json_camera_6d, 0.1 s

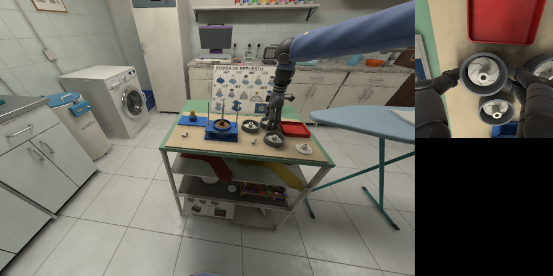R 349 -91 783, 1 78 63, -15 62 -77, 88, tips 0 -57 176, 15 53 178, -15 53 178. Base. Camera 465, 0 -78 -63
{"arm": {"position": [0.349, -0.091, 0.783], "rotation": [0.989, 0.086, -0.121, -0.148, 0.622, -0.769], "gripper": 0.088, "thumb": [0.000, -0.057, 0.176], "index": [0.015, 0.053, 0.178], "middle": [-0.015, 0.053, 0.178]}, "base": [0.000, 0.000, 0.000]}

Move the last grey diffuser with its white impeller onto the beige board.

{"arm": {"position": [0.349, -0.088, 0.785], "rotation": [0.989, 0.087, -0.119, -0.147, 0.623, -0.768], "gripper": 0.073, "thumb": [0.000, -0.041, 0.176], "index": [0.015, 0.039, 0.177], "middle": [-0.015, 0.039, 0.177]}, "base": [0.000, 0.000, 0.000]}
